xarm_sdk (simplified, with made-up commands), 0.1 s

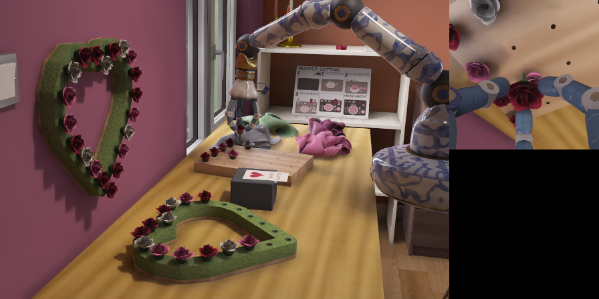R 635 -128 131, 7 6 -100, -35 94 4, 32, tips 0 -24 146, 21 12 146, -20 12 146. Base. Camera 300 1563 529, 21 -94 -27, -97 -23 1
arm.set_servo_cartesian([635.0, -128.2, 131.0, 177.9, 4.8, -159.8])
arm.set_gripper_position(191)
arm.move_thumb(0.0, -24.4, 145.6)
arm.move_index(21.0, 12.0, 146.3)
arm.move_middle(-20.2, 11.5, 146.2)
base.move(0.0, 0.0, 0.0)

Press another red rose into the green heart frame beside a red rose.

arm.set_servo_cartesian([629.1, -75.0, 141.8, 177.9, 4.8, -160.6])
arm.set_gripper_position(102)
arm.move_thumb(0.0, -21.7, 144.6)
arm.move_index(16.2, 9.6, 144.1)
arm.move_middle(-16.0, 9.6, 144.7)
base.move(0.0, 0.1, 0.0)
